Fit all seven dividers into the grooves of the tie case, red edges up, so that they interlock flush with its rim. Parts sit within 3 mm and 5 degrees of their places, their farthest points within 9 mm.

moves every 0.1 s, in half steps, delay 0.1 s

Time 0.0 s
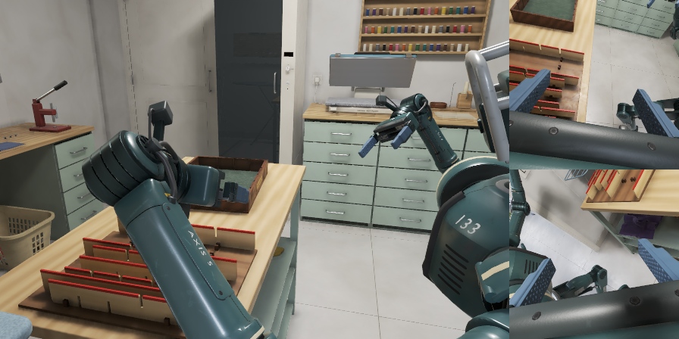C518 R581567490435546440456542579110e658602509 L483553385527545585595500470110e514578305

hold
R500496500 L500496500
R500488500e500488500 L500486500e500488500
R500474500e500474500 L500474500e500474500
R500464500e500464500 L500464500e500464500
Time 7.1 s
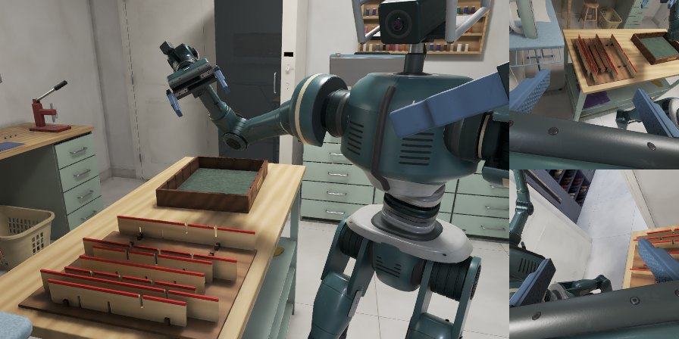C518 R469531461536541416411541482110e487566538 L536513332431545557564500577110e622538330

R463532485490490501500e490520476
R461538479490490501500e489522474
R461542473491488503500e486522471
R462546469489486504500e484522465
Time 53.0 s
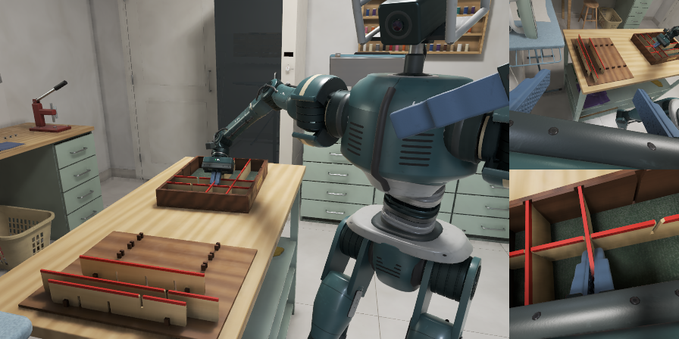C518 R463624557489572432401501517003e517537562 L536513332431545557564500577110e622538330

R500500500
hold
hold
hold
R498500501500500500510
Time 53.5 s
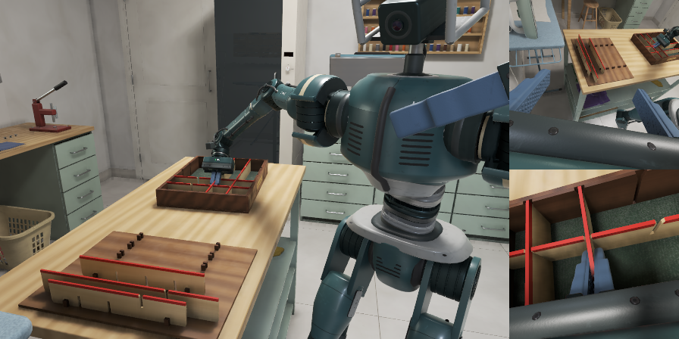C518 R463624557489572432401501517003e518537562 L536513332431545557564500577110e622538330

hold
hold
hold
hold
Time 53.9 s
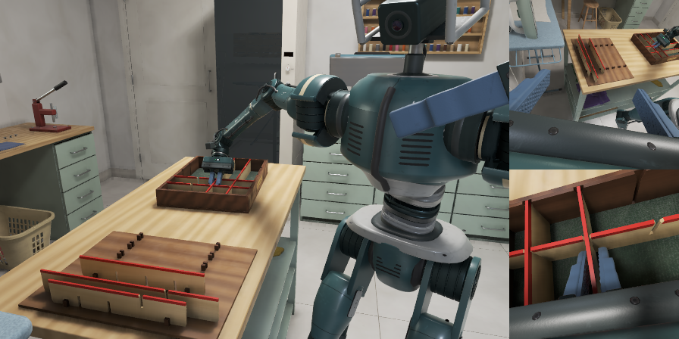C518 R463624557489572432401501517013e517537562 L536513332431545557564500577110e622538330

R500492500
R500476500
R501450497500502500500
R499424492
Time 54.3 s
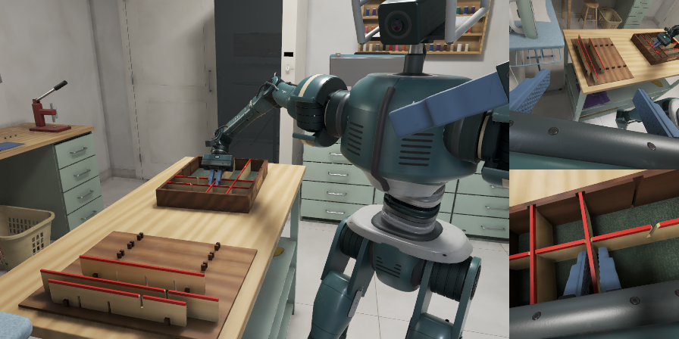C518 R463620557489572432401501517013e518536562 L536513332431545557564500577110e622538330

R490416472500508500500
R480426441500518500500
R470444417499526498500
R464464400499530498503
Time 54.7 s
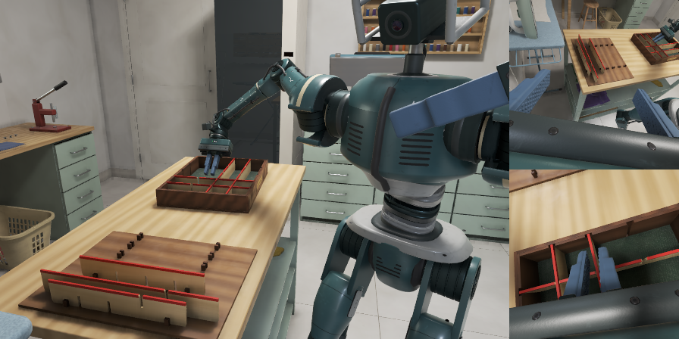C518 R460604548482573434404500527013e525521561 L536513332431545557564500577110e622538330

R463482397502532499500
R463492398502532499497
R468498412499528498500
R472502425499524498500
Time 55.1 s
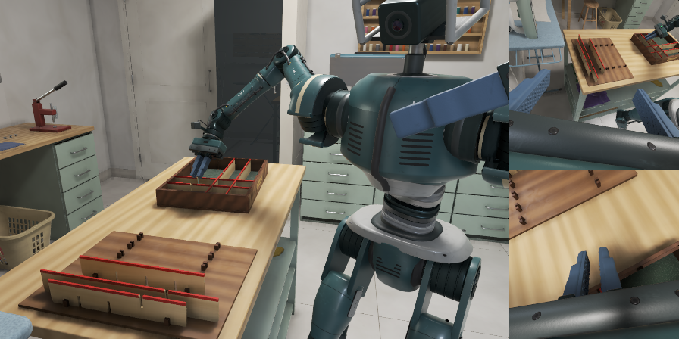C518 R452600526467574441413500549011e527511559 L536513332431545557564500577110e622538330

R472504423502526499500
R466504406502530499500
R461504393502532499500
R458504390502534499500
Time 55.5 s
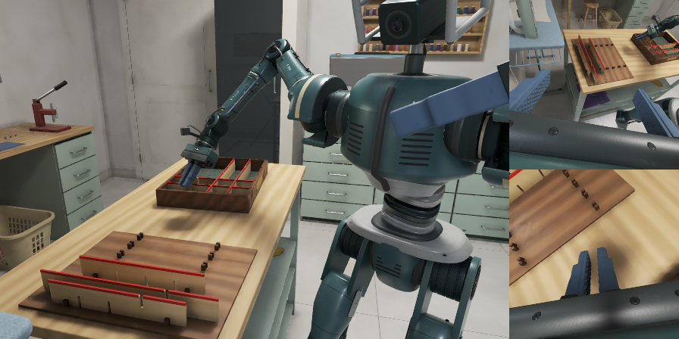C518 R446601506456575450425500566011e520507555 L536513332431545557564500577110e622538330

R461504393501534497500
R465504398499534498500e405492446
R467504410500530500500e418510452
R470502417500526500500e426522457
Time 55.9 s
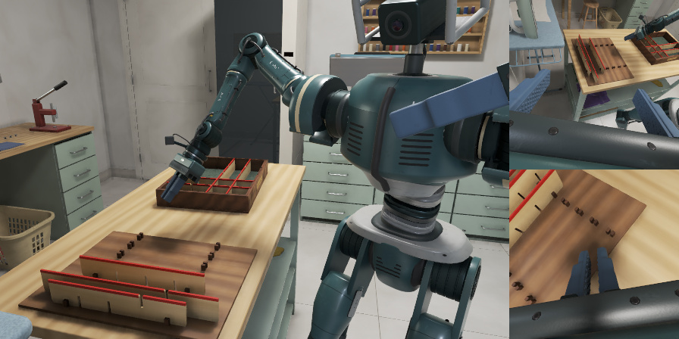C518 R438601483446576463444501583011e500503544 L536513332431545557564500577110e622538330

R472502419500526500500e431536464
R472502419500526500500e437560477
R474500424499524498500e447586488
R477500432499520498500e457616498
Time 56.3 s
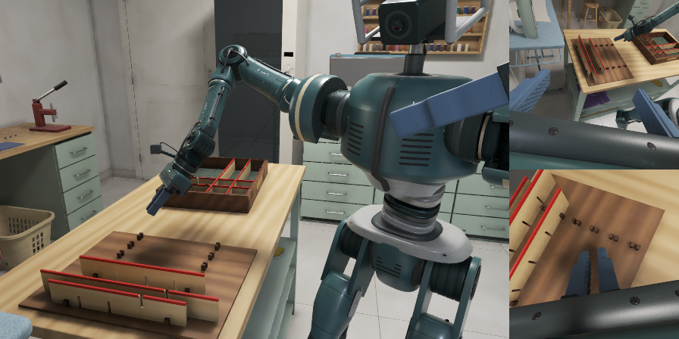C518 R432602466440576475462500592011e484511536 L536513332431545557564500577110e622538330

R478500442500518500500
R478500455500516500500
R482502460500516500500e502690476
R483502451500518500500
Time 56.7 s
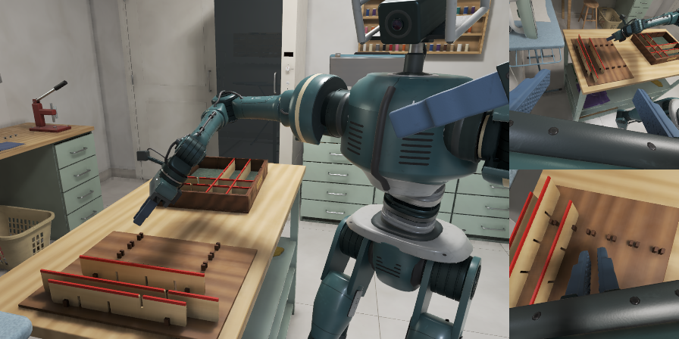C518 R428603454439577483474500597011e478544536 L536513332431545557564500577110e622538330

R479504433499520498500
R474506418499526498500
R471506402501532497500
R466504389501534497500
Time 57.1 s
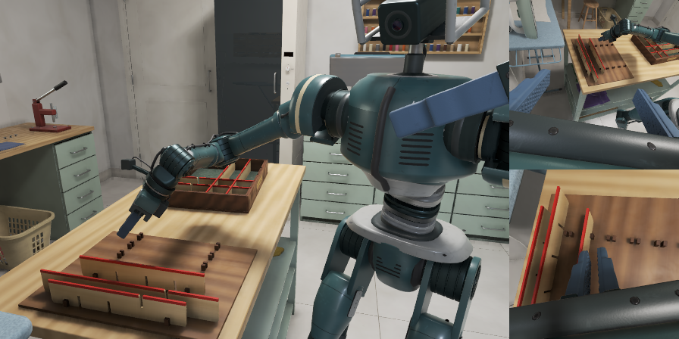C518 R423603439437578495492501600011e476574517 L536513332431545557564500577110e622538330

R468504388499534498500
R473504402499532498500
R478502423500524500500
R484502446500516500500
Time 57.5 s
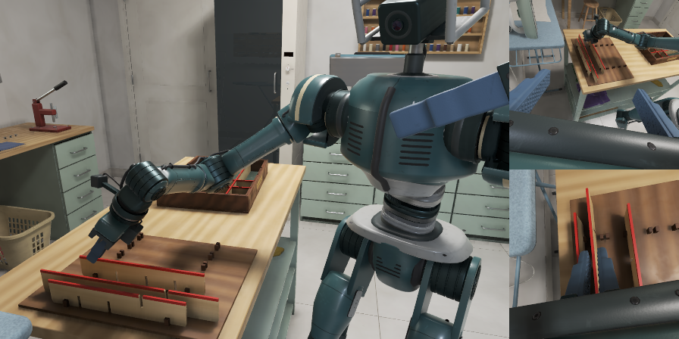C518 R417604415439579511517500599011e473580482 L536513332431545557564500577110e622538330

R490504470498510501500
R496502489
hold
hold
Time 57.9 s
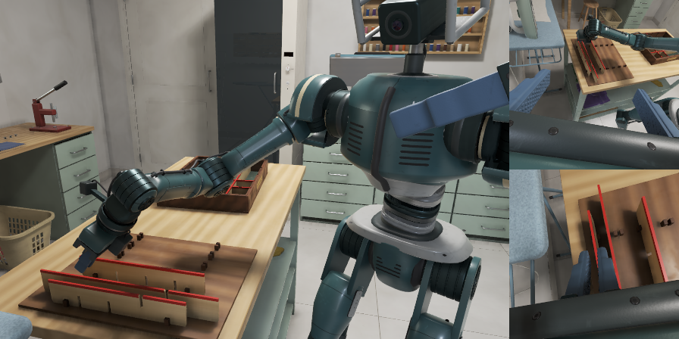C518 R415604410440579514523500597011e473578470 L536513332431545557564500577110e622538330

hold
hold
R497518499502500499500
R497536497504502499500
R497546497
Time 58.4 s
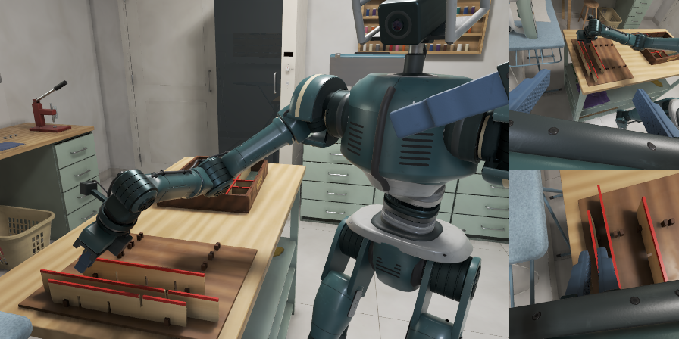C518 R415605410440579514523500597011e473579471 L536513332431545557564500577110e622538330

R497546499
R500544500
R500542500
R498540501
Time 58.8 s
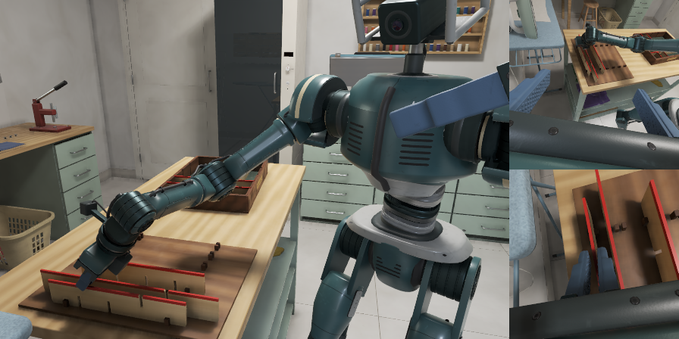C518 R414614409440579516523498597011e475581470 L536513332431545557564500577110e622538330

R498540501
R498532501
R500524500
hold
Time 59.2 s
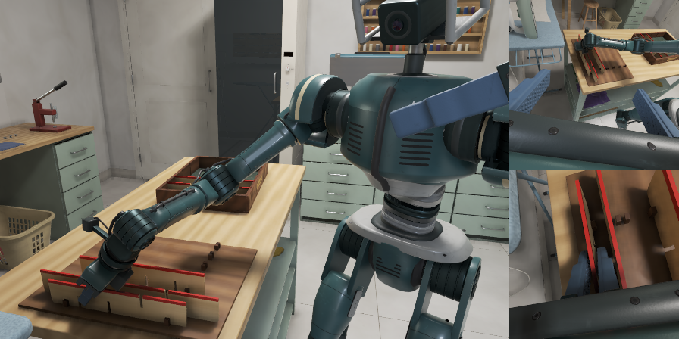C518 R414623409440579516523498597011e477583469 L536513332431545557564500577110e622538330

hold
R500500500
R500500500500500500489
hold
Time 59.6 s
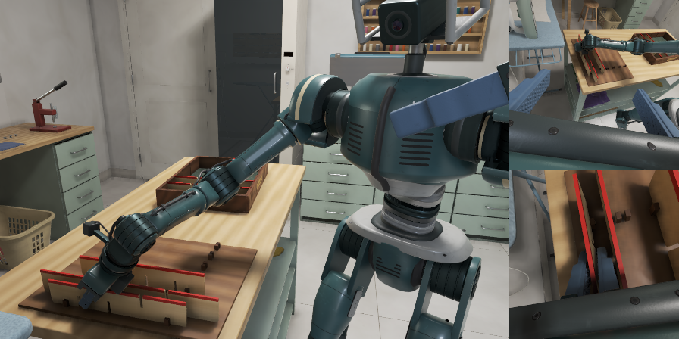C518 R414625410440579516523498597011e477584469 L536513332431545557564500577110e622538330

hold
hold
hold
hold
R500480500
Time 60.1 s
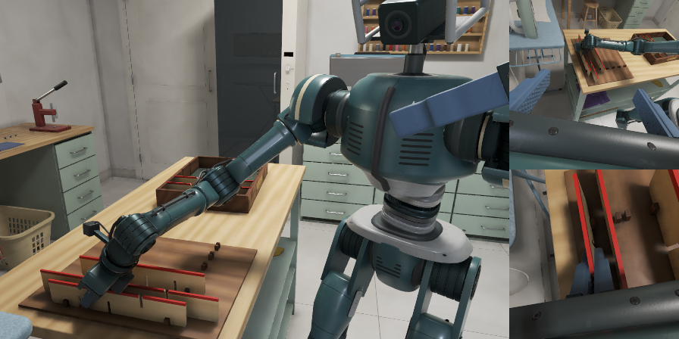C518 R414625410440579516523498597003e477584469 L536513332431545557564500577110e622538330

R500456500
R500430500
R502412506500502500500
R510412528500512500500
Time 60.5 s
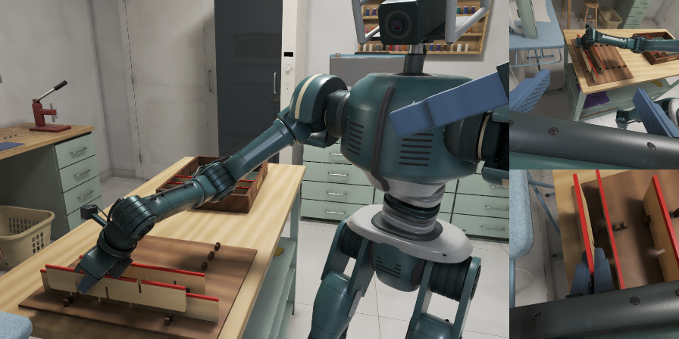C518 R414614410440579515523499597003e475581470 L536513332431545557564500577110e622538330

R518424553500524500500
R520448565502530499500
R521472562502530499500
R517488551502524499500
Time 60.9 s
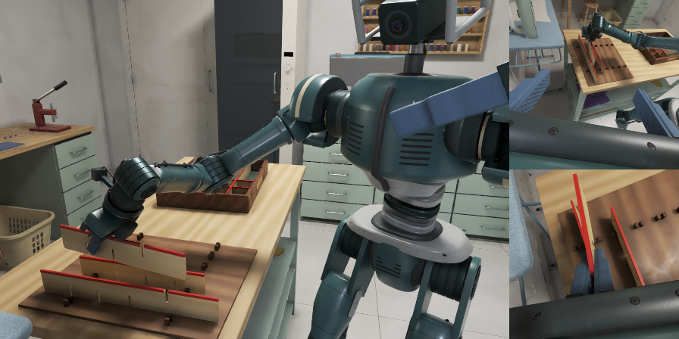C518 R418599421443578525540499592003e472578474 L536513332431545557564500577110e622538330

R513492538500518500500e484482529
R513494532500518500500e467448541
R515494537499518498500e463432546
R519496549499524496500e469426551
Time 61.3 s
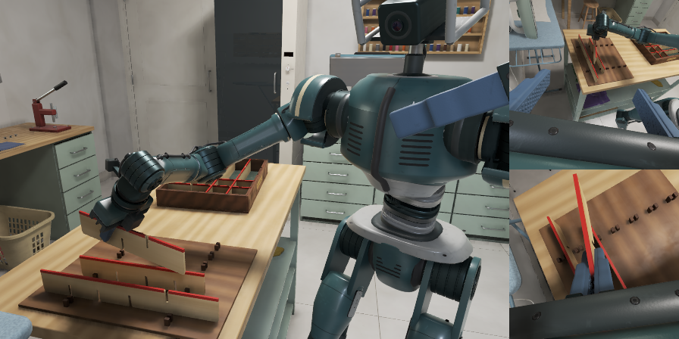C518 R421597429447578534553499585003e469573481 L536513332431545557564500577110e622538330

R524498564499530498500e472420554
R530500581499538498500e480422560
R537502597499548498500e489426567
R544502610499554498500e499436570
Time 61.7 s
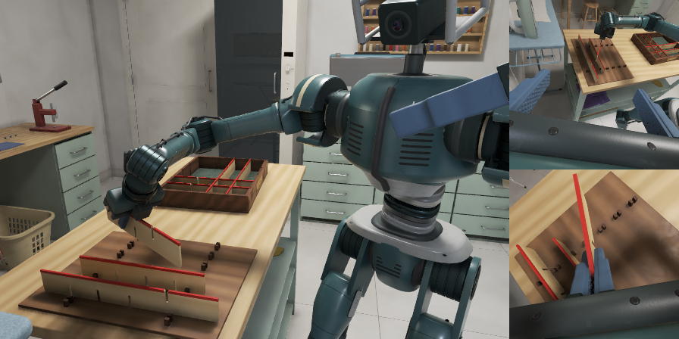C518 R426597445457578545572499569003e463557493 L536513332431545557564500577110e622538330

R549504619499558498500e508444580
R549506620499560498500e516458577
R549506619499560498500e523468581
R549504619499558498500e533478586
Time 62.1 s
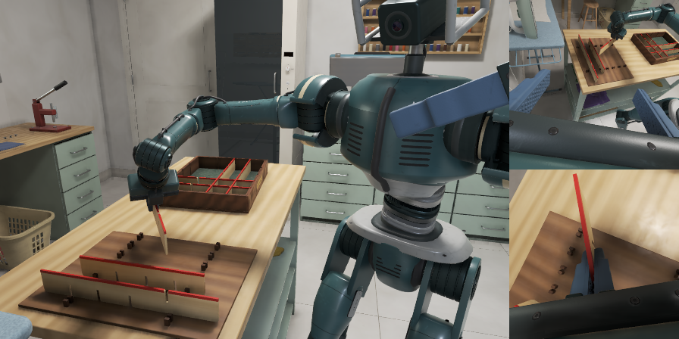C518 R436598471480578559594499533003e464545509 L536513332431545557564500577110e622538330

R550504616500558500500e540486586
R548504615500558500500
R547504613500558500500
R547504613500558500500
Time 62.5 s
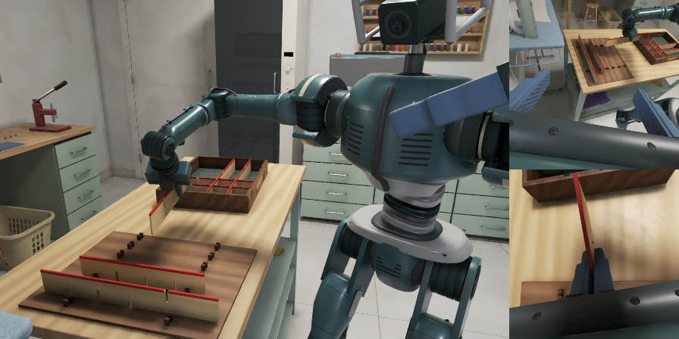C518 R447599498507579561599499489003e472541528 L536513332431545557564500577110e622538330

R547506613500558500500
R547506613499558498500
R547504613499558498500e574488563
R546504609500556500500e572478551
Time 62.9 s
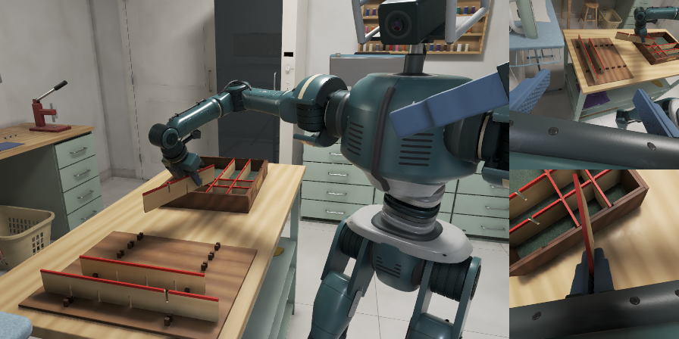C518 R457601523533579552585499447003e487537545 L536513332431545557564500577110e622538330

R546506609500556500500e563452538
R544504610501558502500e556450527
R541502609501558502500
R541504609500556500500
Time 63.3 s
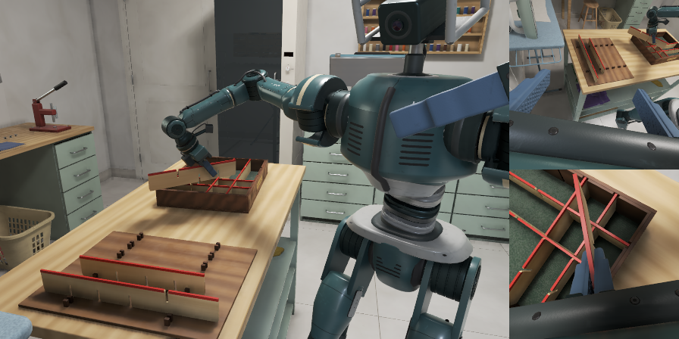C518 R468602547552579532553500415003e501529554 L536513332431545557564500577110e622538330

R541506609500556500500
R541506609501556502500
R540504605501554502500
R534504594500548500500
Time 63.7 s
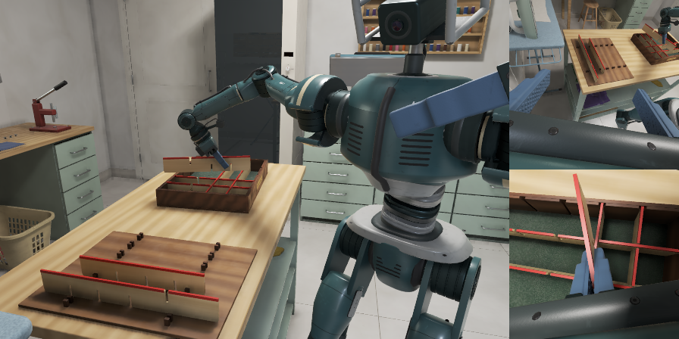C518 R477603571561579507512499401003e510526558 L536513332431545557564500577110e622538330

R526504576500538500500
R519504557502528499500
R513502538502518499500
R506500519502510499500
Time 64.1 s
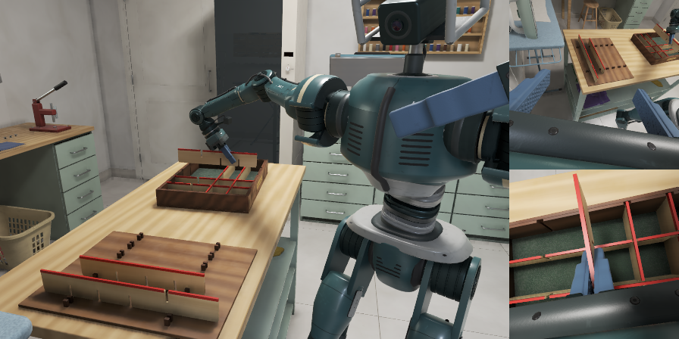C518 R482604586561579490485500401003e510530559 L536513332431545557564500577110e622538330

hold
hold
R501516497499498498500
R503532497501498496500
